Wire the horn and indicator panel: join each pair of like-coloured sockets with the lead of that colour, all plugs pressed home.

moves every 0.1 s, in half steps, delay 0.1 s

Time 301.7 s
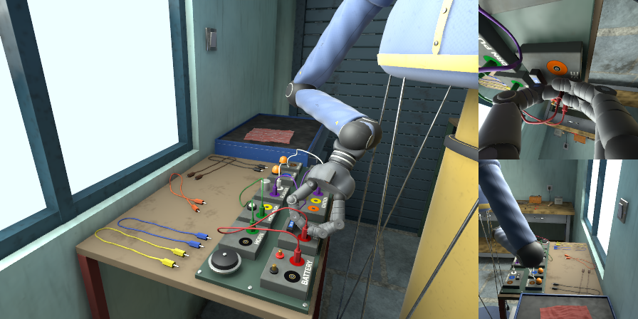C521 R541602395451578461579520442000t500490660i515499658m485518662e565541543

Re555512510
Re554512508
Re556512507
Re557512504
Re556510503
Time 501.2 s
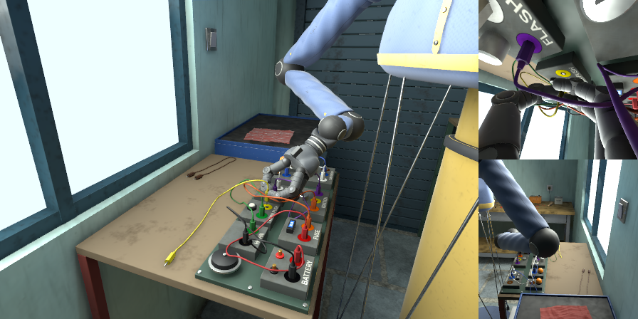C521 R522597430431566470550514414000t500490659i515500657m485517662e555520560

R501504497
R501502497
R502500499
R504500498
R504502498
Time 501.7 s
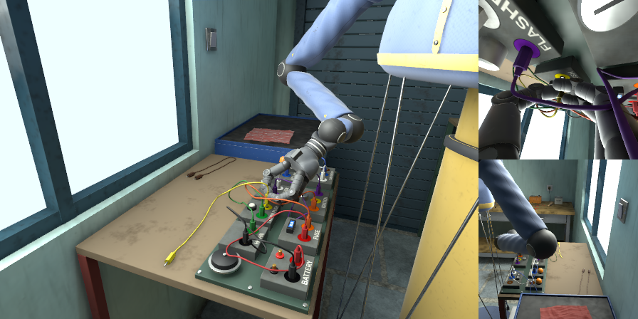C521 R522599430431565470550513414000t500490659i515500657m485517662e556521560

Rt500511493i500496498m500484493
R501498497t500515490i500494496m500482491
hold
R501498497
Ri500494496
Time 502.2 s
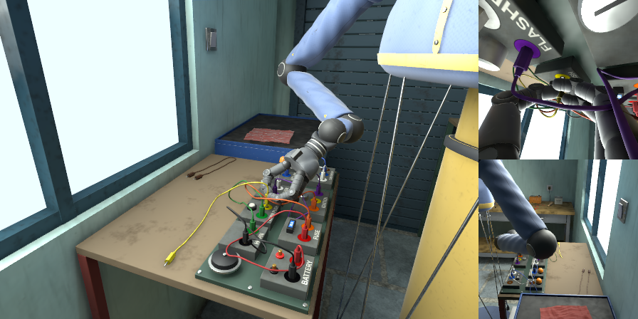C521 R522599430431565470550513414000t500490659i515500657m485517662e556521560

hold
hold
Rt500512492i500496497m500484492
R504498498t500510493i500497498m500485493
R504500498
